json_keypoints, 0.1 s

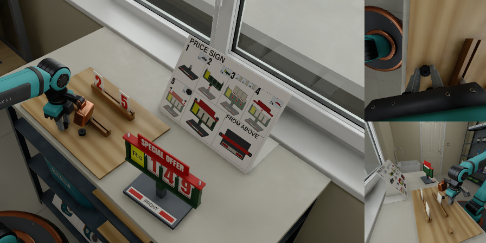R 446 39 893, 0 0 -100, 94 34 0, 24. Camera -50 -855 1954, 54 42 -73, 66 -75 6
{"arm": {"points": [446.8, 39.2, 1012.7, 425.6, 31.7, 892.8, 467.3, 46.6, 892.7]}}

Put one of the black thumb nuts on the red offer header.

{"arm": {"points": [446.7, 38.9, 1024.7, 437.1, 35.5, 904.7, 455.9, 42.2, 904.7]}}
